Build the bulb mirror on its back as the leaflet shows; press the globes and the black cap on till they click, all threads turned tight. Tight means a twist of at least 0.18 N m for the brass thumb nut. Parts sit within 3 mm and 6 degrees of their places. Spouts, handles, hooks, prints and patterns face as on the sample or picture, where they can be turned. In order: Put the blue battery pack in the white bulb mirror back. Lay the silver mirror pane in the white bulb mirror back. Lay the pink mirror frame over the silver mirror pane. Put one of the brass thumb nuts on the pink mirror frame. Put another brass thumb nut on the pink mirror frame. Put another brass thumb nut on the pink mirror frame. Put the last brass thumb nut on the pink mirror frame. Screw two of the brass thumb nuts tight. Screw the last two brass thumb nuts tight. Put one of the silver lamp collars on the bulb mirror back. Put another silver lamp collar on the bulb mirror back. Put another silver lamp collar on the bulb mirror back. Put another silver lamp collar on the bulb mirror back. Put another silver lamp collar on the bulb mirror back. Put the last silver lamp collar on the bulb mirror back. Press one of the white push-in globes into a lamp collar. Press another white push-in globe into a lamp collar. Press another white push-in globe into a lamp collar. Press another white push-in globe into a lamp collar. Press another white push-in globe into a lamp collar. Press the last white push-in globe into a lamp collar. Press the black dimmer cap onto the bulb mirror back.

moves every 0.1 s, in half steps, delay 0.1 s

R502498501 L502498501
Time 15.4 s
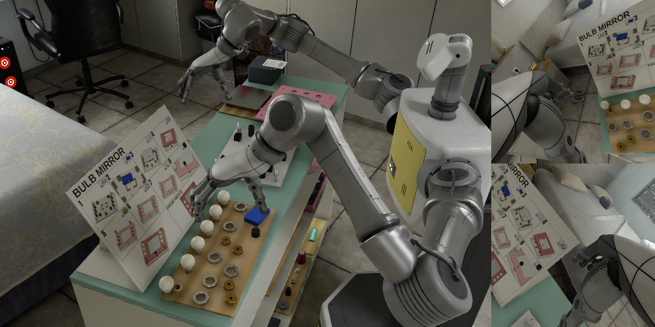C536 R473663552500600500400500497104t509490633i525612635m507613635r489613631e537644625 L492655427500600500600500503104t509510633i525388635m506387635r489387631e570652373

R502494501 L502494501
R502480501e497484497 L504480502e495484502
R504464502e498466499 L504464502e495466502
R504448502e498454499 L504448502e495454502
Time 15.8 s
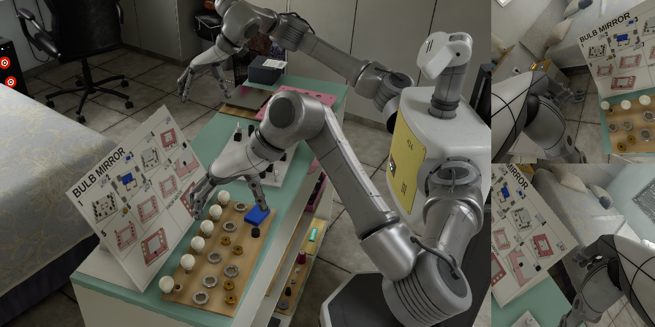C536 R472660552500600500400500497104t509490633i525612635m507613635r489613631e537642625 L492652427500600500600500503104t509510633i525388635m506387635r489387631e570651374

R504444502e497452497 L504442502e494452504
R502444501e498452495 L502444501e493452506
R502454501e497458497 L502454501e494458504
R502456501e496460498 L502456501e495460502
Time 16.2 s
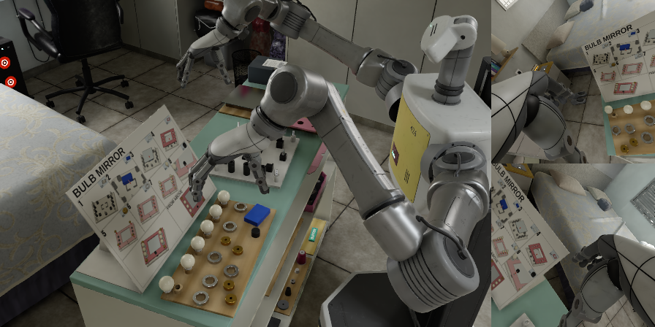C536 R473650552500600500400500497104t509490633i525612635m507613635r489613631e537632625 L493642427500600500600500503104t509510633i525388635m506387635r489387631e570640374

R504462502e497462501 L502460501e497460501
R504474502e497472501 L504472502e498470499
L504490502e498488499
hold
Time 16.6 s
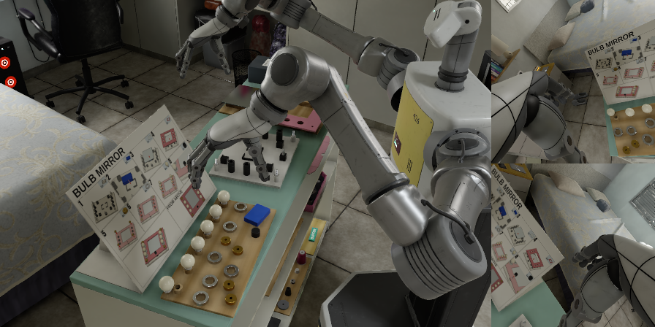C536 R473643552500600500400500497104t509490633i525612635m507613635r489613631e537624625 L493635427500600500600500503104t509510633i525388635m506387635r489387631e570632374

hold
hold
hold
hold
R503498497496500500500
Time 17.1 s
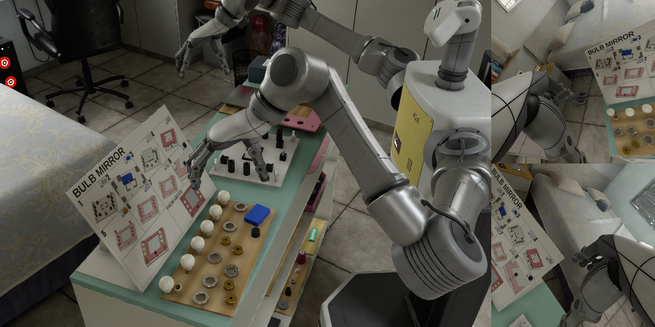C536 R473643552500600500400500497104t509490633i525612635m507613635r489613631e537623625 L492635427500600500600500503104t509510633i525388635m506387635r489387631e570632373

R506502487487502499500
R511504476477502496500e500510504
R515504467468504494500e504512511
R521500459458508490500e505516513
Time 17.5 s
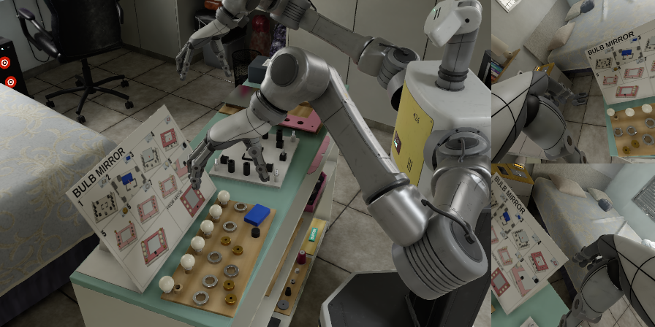C536 R473644549502600492400501497104t509490633i525612635m507613635r489613631e537625626 L492635427500600500600500503104t509510633i525388635m506387635r489387631e570632373

R527496449447510485500e504522515
R533490442437512480500e506528520
R536478439427516472500e509530524
R538464440418522463500e512534527
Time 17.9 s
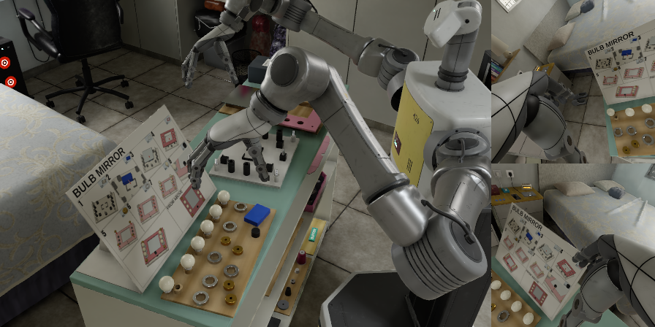C536 R479643537509590457401511502104t509490633i525612635m507613635r489613631e539628629 L493635427500600500600500503104t509510633i525388635m506387635r489387631e570632373

R537448447411526453500e515532529
R534430458404530441500e518536532
R525414474398532430500e520540533
R511402496394534419500e521542531
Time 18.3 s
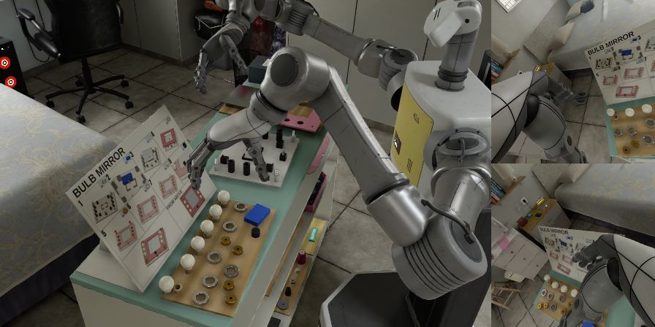C536 R486631524519543412411545503104t509490633i525612635m507613635r489613631e542634635 L493635427500600500600500503104t509510633i525388635m506387635r489387631e570632373

R491398520391536407500e525542533
R472400547386536394500e528542535
R458410569383532384500e529540533
R453428580387522381500e523542526
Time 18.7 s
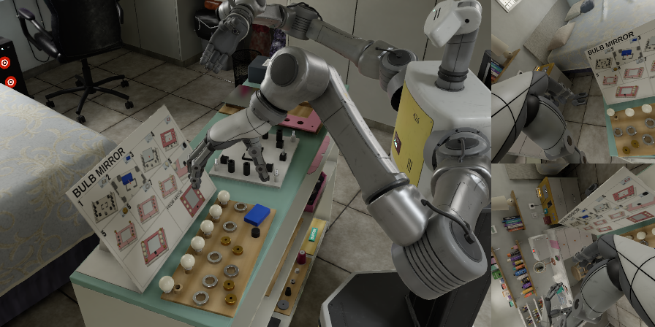C536 R484607526494462408452582470104t509490633i525612635m507613635r489613631e548641643 L492635427500600500600500503104t509510633i525388635m506387635r489387631e570632373

R457448577394512384500e518538519
R464472565402502386500e515532516
R466498555408498388500
R462526551413498386500
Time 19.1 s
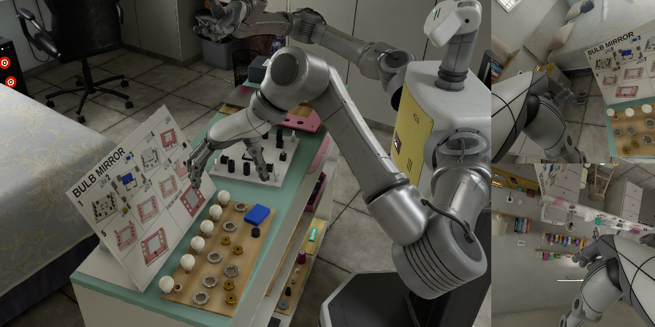C536 R472595543437438453510553416104t509490633i525612635m507613635r489613631e553646648 L492635427500600500600500503104t509510633i525388635m506387635r489387631e570632373

R453554556416504381500
R449584565416514374500e518520515
R452616573419526369500e518520513
R469640574425536370500e519518515
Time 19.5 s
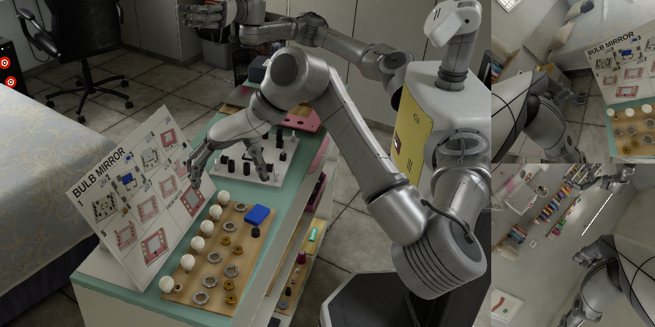C536 R462604554404481478524487404104t509490633i525612635m507613635r489613631e557651651 L492635427500600500600500503104t509510633i525388635m506387635r489387631e570632373

R492648571432542377500
R517644565443546389500
R534632561455550401500e521500516
R547612561468552415500e517498510
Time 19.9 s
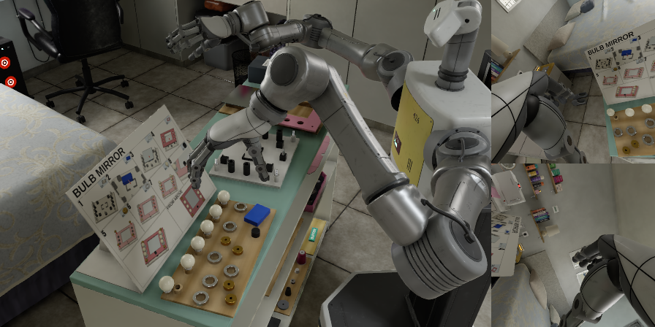C536 R458641571426566491456442431104t509490633i525612635m507613635r489613631e562653654 L492635427500600500600500503104t509510633i525388635m506387635r489387631e570632373

R553592561479552429500e516496509
R556572560487550441500e516494509
R553558557492548450500e509492504
R550546553497544459500e505498502
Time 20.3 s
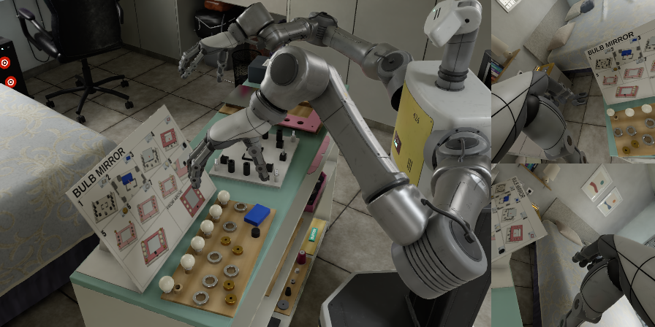C536 R470663584467594495412467466104t509490633i525612635m507613635r489613631e567652657 L492635427500600500600500503104t509510633i525388635m506387635r489387631e570632373

R548534548500540467500e507494503
R544528539502534472500e506496505
R538520532501526478500e504498502
R528514526501520483500
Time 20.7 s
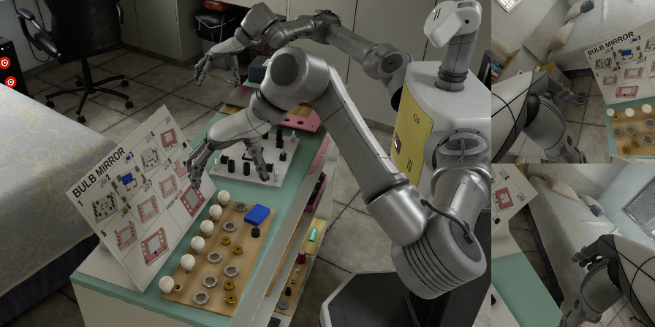C536 R481672594491600499401491494104t509490633i525612635m507613635r489613631e570651659 L493635427500600500600500503104t509510633i525388635m506387635r489387631e570632374

R520508518503514488500
R513502510502508495500
hold
hold
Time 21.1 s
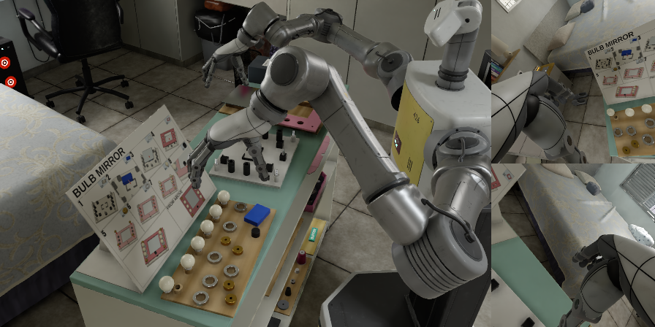C536 R485674598500600500400500505104t509490633i525612635m507613635r489613631e571650659 L492635427500600500600500503104t509510633i525388635m506387635r489387631e570632373

hold
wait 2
R503496499
hold
hold
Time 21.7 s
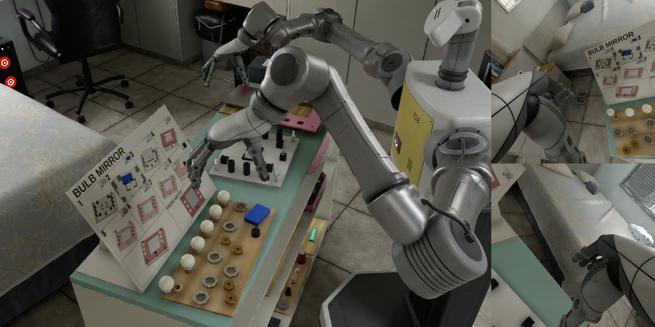C536 R485674598500600500400500505104t509490633i525612635m507613635r489613631e571650659 L492635427500600500600500503104t509510633i525388635m506387635r489387631e570632373

R503498499
B499498501
B496492502
B492484505
B488476507
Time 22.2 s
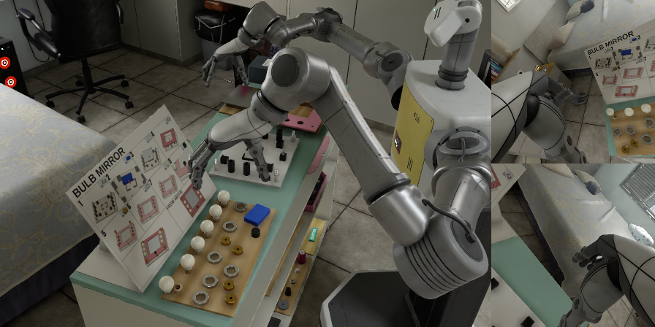C536 R486674599500600500400500505104t509490633i525612635m507613635r489613631e571650660 L493636428501600500600499504104t509510633i525388635m506387635r489387631e571632374

B485469510
B481462511
B478455514
B475449515
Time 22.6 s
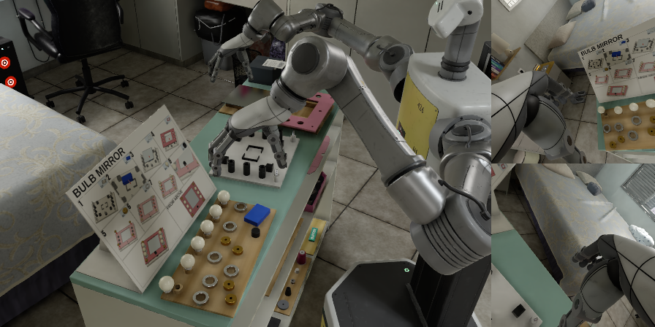C536 R490674609500600500400500502104t509490633i525612635m507613635r489613631e573650671 L503635438500600500600500507104t509510633i525388635m506387635r489387631e580632385

B473444517
B471441518
B470437519
B469435520
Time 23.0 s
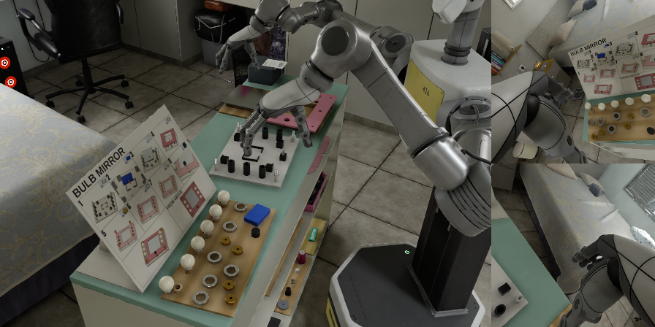C536 R496674626500600500400500497104t509490633i525612635m507613635r489613631e576650691 L517635456500600500599500512104t509510633i525388635m506387635r489387631e597632406

B469434520
B468434520
L502498501 B469435520
B470437519
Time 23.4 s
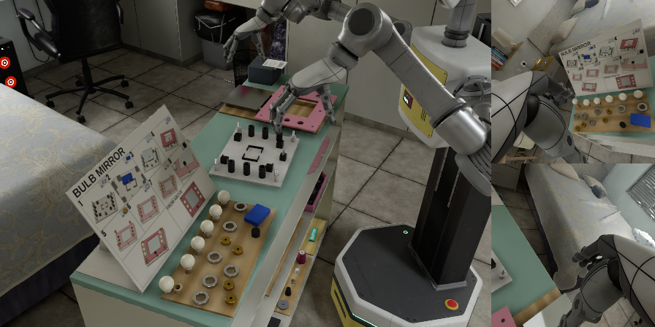C536 R502674646500600500400500491104t509490633i525612635m507613635r489613631e577650715 L533635478500600500598500517104t509510633i525388635m506387635r489387631e615632432

B471441518
B473445517
R503498497 B475449516
B478455514
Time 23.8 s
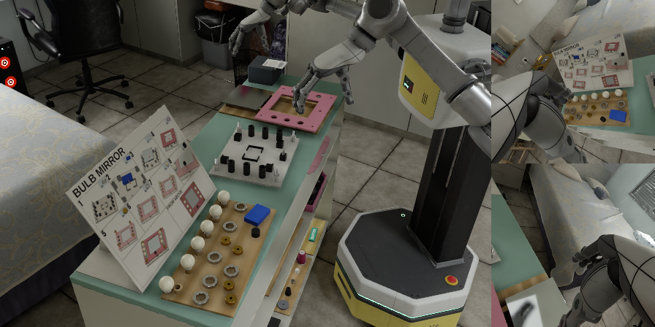C536 R506674663500600500401500486104t509490633i525612635m507613635r489613631e578650737 L546635497500600500597500523104t509510633i525388635m506387635r489387631e631632456

B481462511
B485469509
B488476507
B492484505
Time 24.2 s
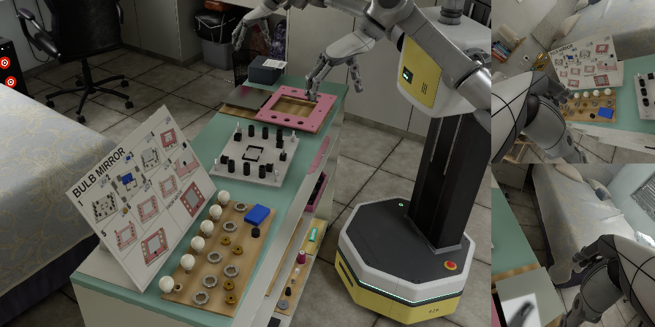C536 R508674675500600500401500483104t509490633i525612635m507613635r489613631e577650752 L553635510500600500597500526104t509510633i525388635m506387635r489387631e640632473

B496492503
hold
hold
hold
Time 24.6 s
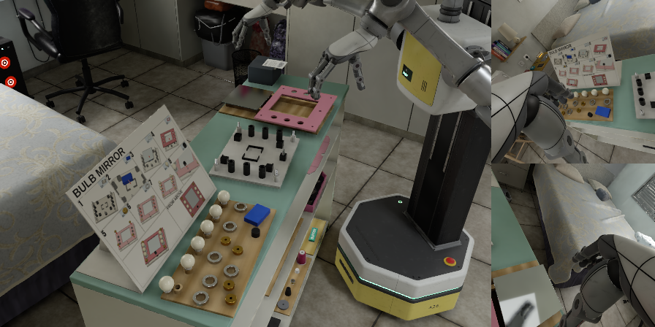C536 R508674677500600500402500482104t509490633i525612635m507613635r489613631e577650756 L554635512500600500596500526104t509510633i525388635m506387635r489387631e643632478

hold
hold
hold
hold
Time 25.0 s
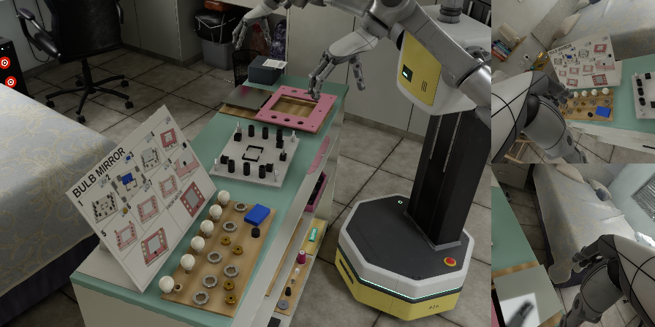C536 R508674677500600500402500482104t509490633i525612635m507613635r489613631e577650756 L555635512500600500596500526104t509510633i525388635m506387635r489387631e643632477

hold
Li499500500m500503500
Li497500500m499521497r499514501
Li494500500m499551481r498542493
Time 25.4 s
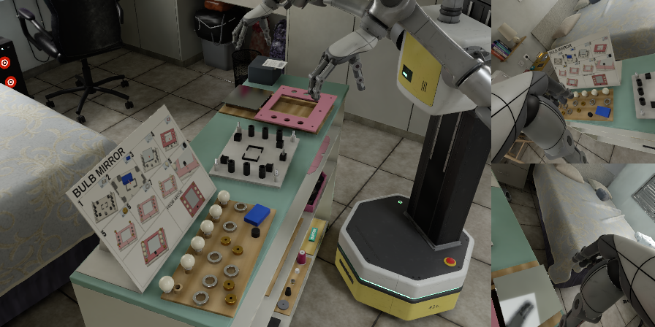C536 R508674676500600500402500482104t509490633i525612635m507613635r489613631e577650756 L555635512500600500596500526104t509510633i524388635m506389635r489387631e643632478

Li493500500m500559454r500565465
Lm501542451r501554446
Li497500500m501516465r502527452
hold
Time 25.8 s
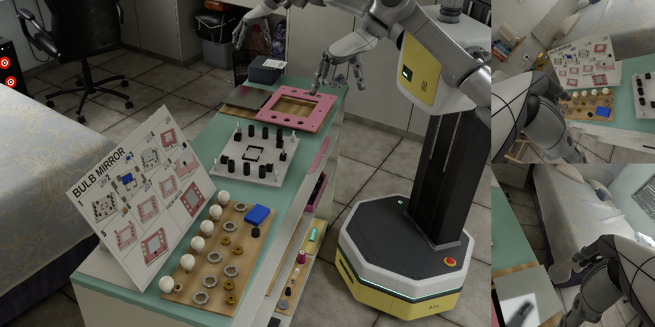C536 R508674677500600500402500482104t509490633i525612635m507613635r489613631e577650756 L555635512500600500596500526074t509510633i517389635m506452588r488456589e643632478

Lm500500496r501501492
Lr501499495
Ri499500500m500497500 Lr500499496
Ri497500500m499479497r499486501
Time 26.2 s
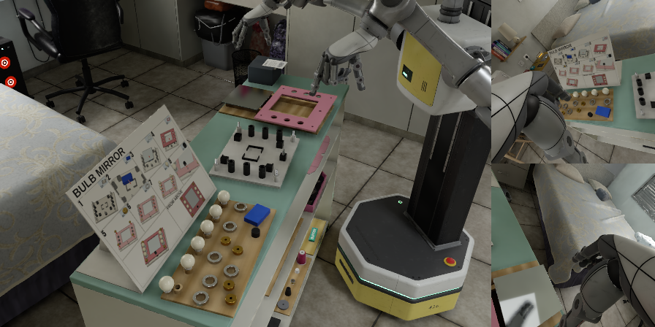C536 R508674677500600500402500482104t509490633i525612635m507613635r489613631e577650756 L555635512500600500596500526074t509510633i516388634m506453581r490457573e643632478

Ri494500500m499449481r499458493
Ri493500500m500441454r500435465
Rm501458451r501446446
Ri497500500m501484465r502473452
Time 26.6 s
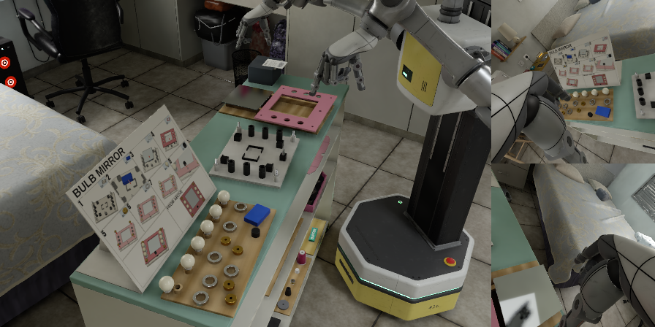C536 R508674677500600500402500482077t509490633i518612634m505554604r487556612e577650756 L555635512500600500596500526074t509510633i516388634m506453581r489456571e643632478

hold
Rm500500496r501499492
Rr500501495
Rm500500499r500501496
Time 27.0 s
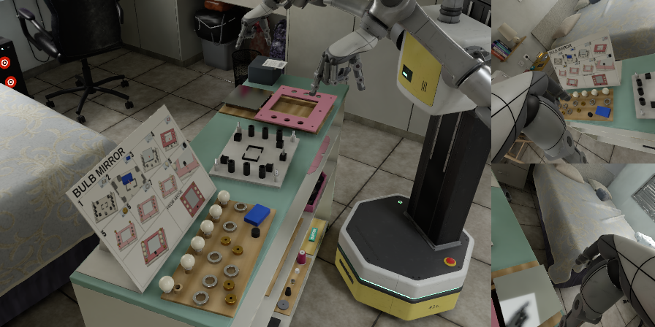C536 R508674677500600500402500482074t509490633i516612634m506547581r490542575e577650756 L555635512500600500596500526074t509510633i516388634m506453581r489456571e643632477

hold
hold
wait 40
L502518501500504500500
L502542501500510500500
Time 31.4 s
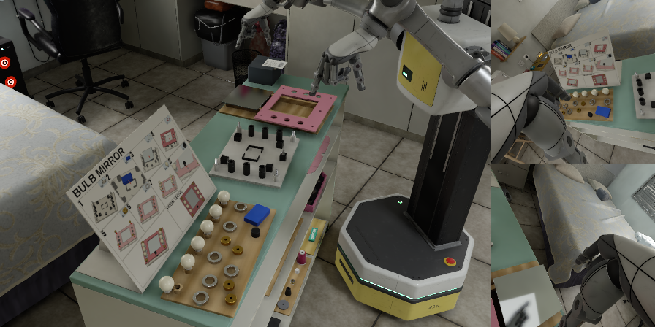C536 R508674677500600500402500482074t509490633i516612634m506547580r489544571e577650756 L555635512500600500596500526074t509510633i516388634m506453581r489456571e643632477

L499568497500516500500
L494584493500518500500
L487594490500522500500
L480598486502524501500
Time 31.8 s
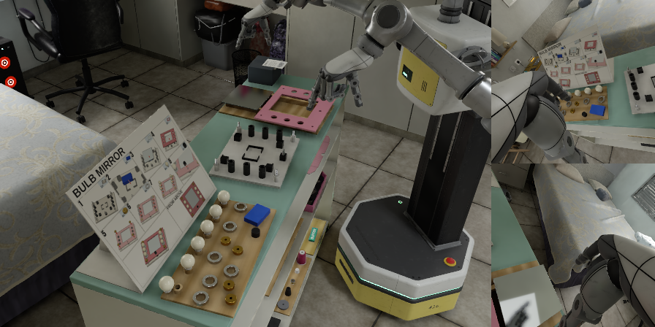C536 R508674677500600500402500482074t509490633i516612634m506547580r489544571e577650756 L554648512501600500599499517074t509510633i516388634m506453581r489456571e647638475

L471598482502524501500
L462596476499522502500
L453590472499522502500
L448584470499524502500
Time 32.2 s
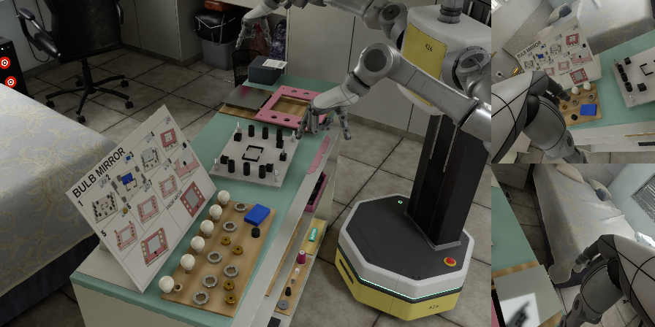C536 R508674676500600500402500482074t509490633i516612634m506547580r489544571e577650756 L547668508501600500600499499074t509510633i516388634m506453581r489456571e649648474

L442578467499524502500
L438576463499522502500
L438576463500522500500
L440576467500524500500
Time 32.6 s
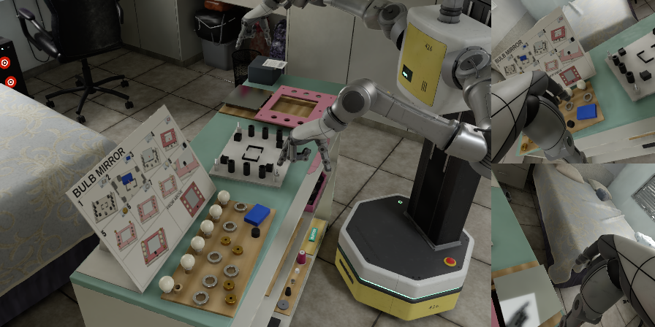C536 R508674676500600500402500482074t509490633i516612634m506547580r489544571e577650756 L535686501500600500598500483074t509510633i516388634m506453581r489456571e643659475

L451578473499522502500
L465578480499520502500
L482566487499516502500
L494546495499512502500e488518508
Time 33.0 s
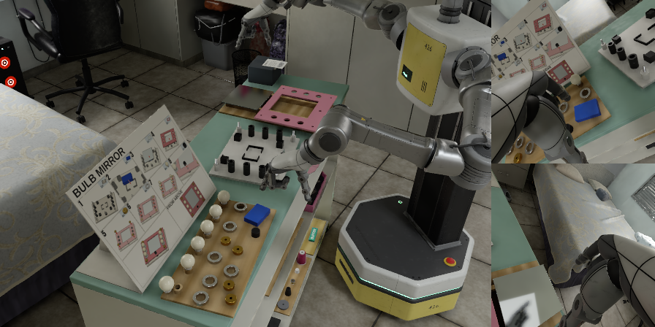C536 R508674676500600500402500482074t509490633i516612634m506547580r489544571e577650756 L525703495501600500594499467074t509510633i516388634m506453581r489456571e634667479

L498524499
hold
hold
hold
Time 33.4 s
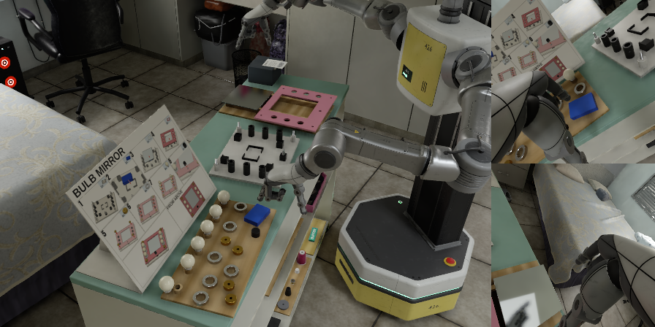C536 R508674677500600500402500482074t509490633i516612634m506547580r489544571e577650756 L523710494500600500592500462074t509510633i516388634m506453581r489456571e633670480

hold
L504496502
L504494502
hold
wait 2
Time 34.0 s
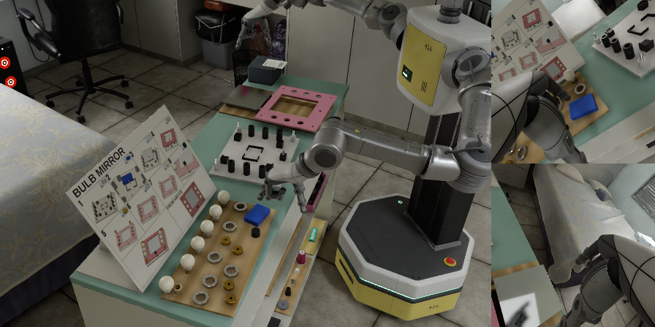C536 R508674676500600500402500482074t509490633i516612634m506547580r489544571e577650756 L523709494500600500592500462074t509510633i516388634m506453581r489456571e633670480

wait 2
Lt502487503i501492497m500500505r500501501
Lt507455505i505479490m499491532r500500520
Lt514419493i509465478m497445554r497475550
Lt518406472i510468476m498397534r493420552
Lt515426464i508480483m499396500r492391515
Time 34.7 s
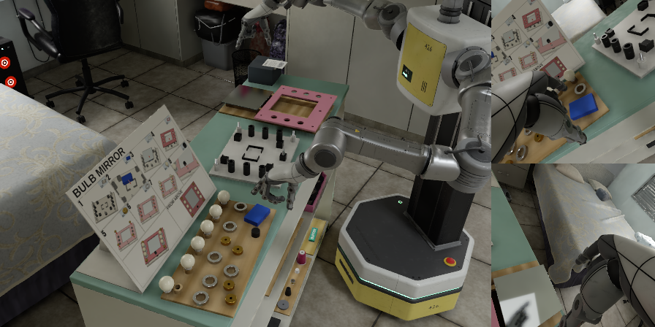C536 R508674676500600500402500482074t509490633i516612634m506547580r489544571e577650756 L523709494500600500592500462044t518454636i523361620m505426629r488449608e633670480

Lr495412485
Lt502490491i502496495m501479485r499468485
Lt500499499i501502502m501501501r501497497
Lt499505502i502509509m501553522r502526515
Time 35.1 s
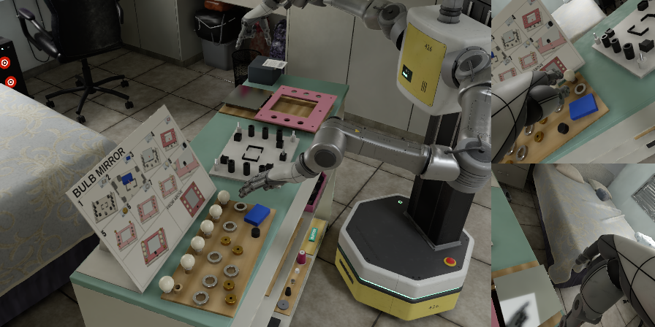C536 R508674676500600500402500482074t509490633i516612634m506547580r489544571e577650756 L523709494500600500592500462040t529399605i529347607m504340615r481351612e633670480

Lt499508499i502524519m501605499r505580510
Lt498513497i502528520m501605455r507605469
Lt498512497i501522513m500564437r506578441
Lt500505495i500512506r503531444
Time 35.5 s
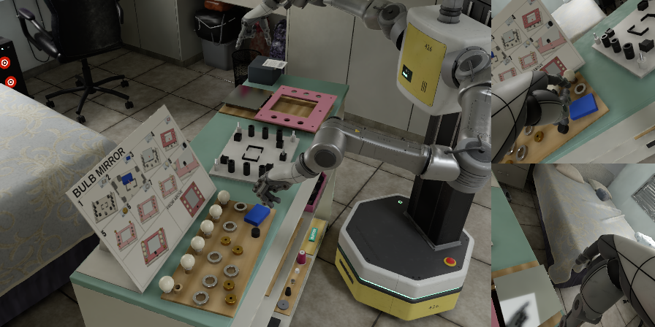C536 R508674676500600500402500482074t509490633i516612634m506547580r489544571e577650756 L523709494500600500592500462000t528408603i531372627m505452600r488449608e633670480

Lt499504500i500506503m500502486
Lt500502500r500500493
Li500502501r500499495
Lt500501501m500500497
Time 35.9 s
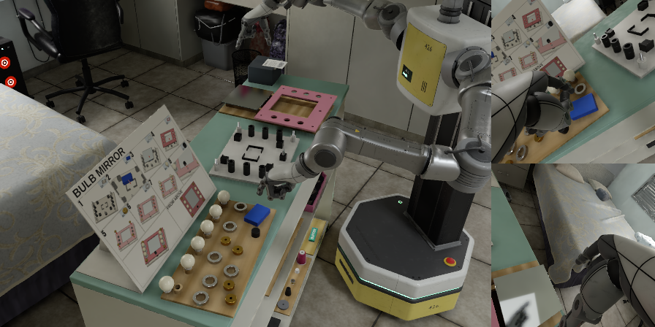C536 R508674676500600500402500482074t509490633i516612634m506547580r489544571e577650756 L523709494500600500592500462000t527414601i531381631m505457575r489460567e633670480

Lt500501501
hold
Lm501500497
hold
L501500498
L495502491
L491508487m500500497
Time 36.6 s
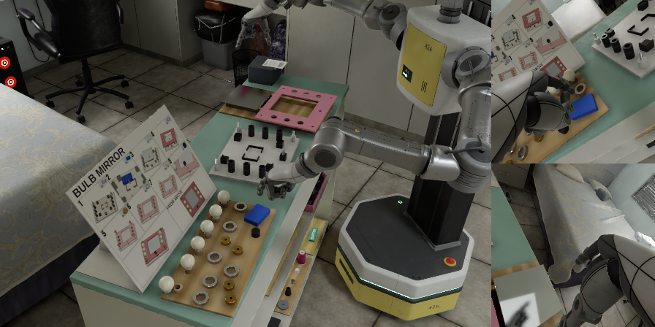C536 R508674676500600500402500482074t509490633i516612634m506547580r489544571e577650756 L523709494500600500592500462000t527414602i531382631m506457573r489459564e633670480

L493514490
L500520496
L503524499
L503526499m500500497
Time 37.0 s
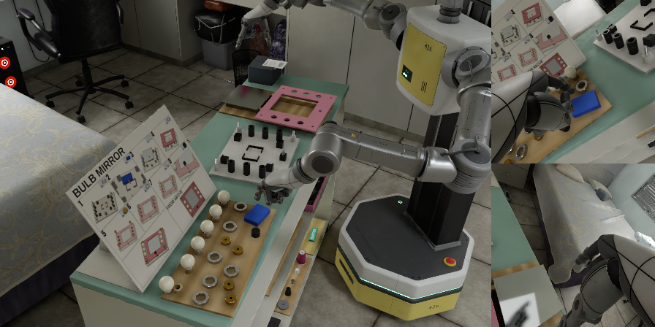C536 R508674676500600500402500482074t509490633i516612634m506547580r489544571e577650756 L522712492500600500592500462000t527414602i531382631m506457572r489459564e631671481

L502526501
L502526501
L502526501
L502526501
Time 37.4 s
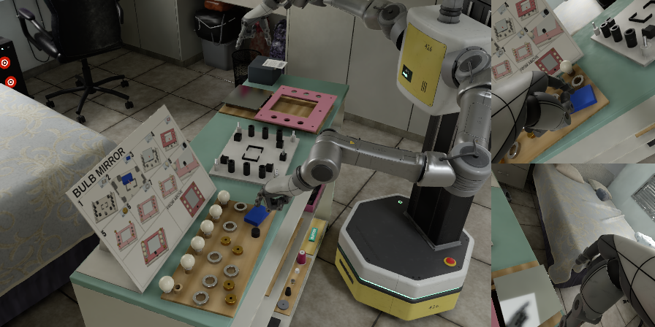C536 R508674676500600500402500482074t509490633i516612634m506547580r489544571e577650756 L522718492500600500592500462000t527415602i531382631m505457570r489459564e632674481

L504524500
L505520498
L508510493
L510502487
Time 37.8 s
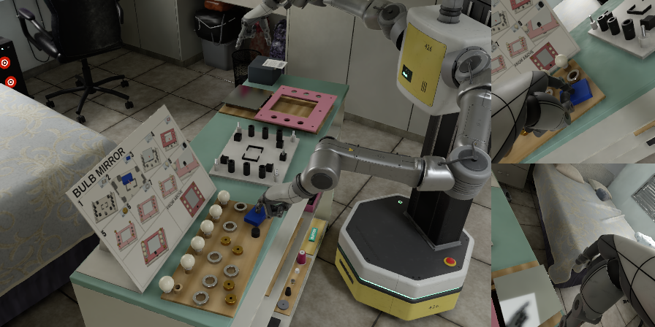C536 R508674676500600500402500482074t509490633i516612634m506547580r489544571e577650756 L522723492500600500592500462000t527415602i531381631m505457570r489459564e632677481

L512500483
L512500483
L512500483
L511494485i499503501
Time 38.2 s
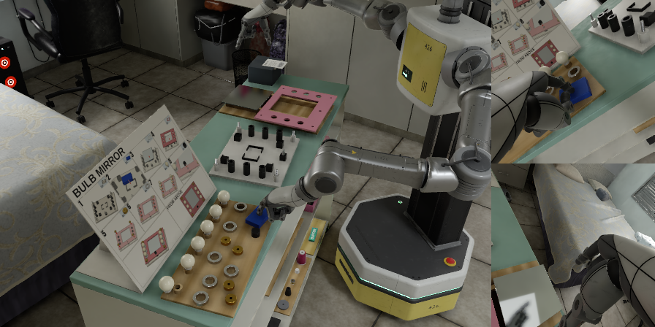C536 R508674677500600500402500482074t509490633i516612634m506547580r489544571e577650756 L524723489500600500592500462000t527415602i532380630m505457570r489459564e634676481

L509482491
L504468495i499503501
L503456499i499500500
L502452501i500499500
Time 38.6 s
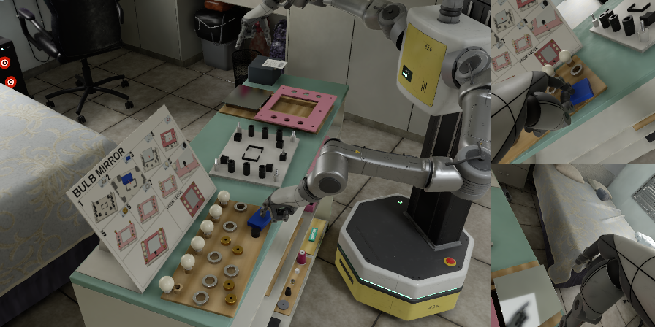C536 R508674676500600500402500482074t509490633i516612634m506547580r489544571e577650756 L525720487500600500592500462000t527415602i531382631m505457570r489459564e635675480

L501450503
L501452503
L502456501
L502462501
